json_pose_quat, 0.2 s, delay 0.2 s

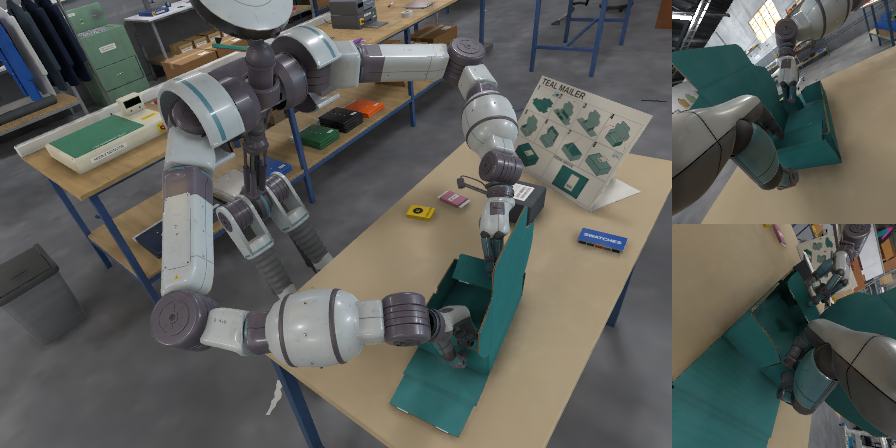R 772 -139 840, 42 7 -90, -14 99 1, 0, tips 24 48 132, 28 66 135, 9 56 79. L 695 108 874, 15 -30 -94, -45 83 -33, 39, tips 22 -17 153, 21 -100 155, 9 -54 92. Base. Camera 1049 -662 1673, -61 52 -60, 73 67 -17
{"right": {"position": [0.772, -0.139, 0.840], "rotation": [0.218, -0.069, 0.973, 0.020], "gripper": 0.000, "thumb": [0.024, 0.048, 0.132], "index": [0.028, 0.066, 0.135], "middle": [0.009, 0.056, 0.079]}, "left": {"position": [0.695, 0.108, 0.874], "rotation": [0.038, -0.242, 0.955, -0.166], "gripper": 0.039, "thumb": [0.022, -0.017, 0.153], "index": [0.021, -0.100, 0.155], "middle": [0.009, -0.054, 0.092]}, "base": [0.000, 0.000, 0.000]}

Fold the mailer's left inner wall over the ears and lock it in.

{"right": {"position": [0.772, -0.139, 0.832], "rotation": [0.216, -0.070, 0.974, 0.018], "thumb": [0.027, 0.062, 0.125], "index": [0.031, 0.051, 0.126]}, "left": {"position": [0.706, 0.104, 0.873], "rotation": [0.042, -0.161, 0.971, -0.169], "gripper": 0.028, "thumb": [0.022, -0.026, 0.153], "index": [0.022, -0.093, 0.154], "middle": [0.009, -0.054, 0.088]}}
